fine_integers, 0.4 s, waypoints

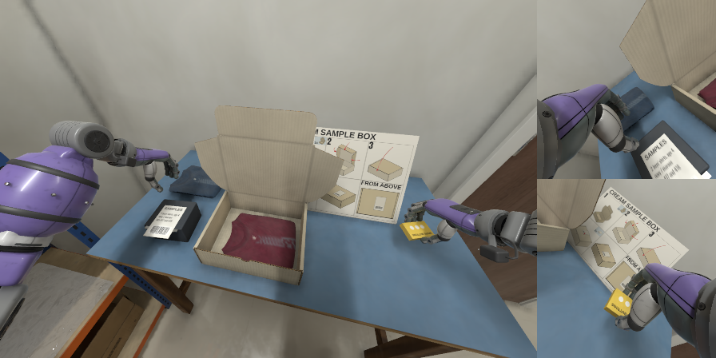R 397 -432 120, 17 1 -98, 98 8 18, 39, tips 14 18 124, 21 72 125, 4 72 126, -13 72 122. L 605 256 170, 1 -1 -100, -92 40 -2, 47, tips 15 -16 125, 21 -77 126, 4 -77 125, -12 -78 122. Base. Head -6 41. Camera 167 -8 532, 75 -8 -66, -10 -99 0
39749,-43154,12039,20488,22113,1932,3948,1436,1787,12429,2133,7247,12537,370,7223,12557,-1282,7155,12188,60481,25637,16970,-17214,26208,-224,4651,1457,-1581,12464,2078,-7743,12574,386,-7721,12511,-1210,-7831,12190,0,0,0,-1047,7143

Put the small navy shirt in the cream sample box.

39747,-43216,12010,20493,22115,1928,2449,1409,3596,12047,2080,6326,12409,388,6658,12416,-1262,6876,12130,60480,25577,16982,-17213,26206,-224,4674,1465,-1591,12466,2080,-7738,12576,396,-7713,12485,-1208,-7849,12193,975,6342,-471,-1020,7143
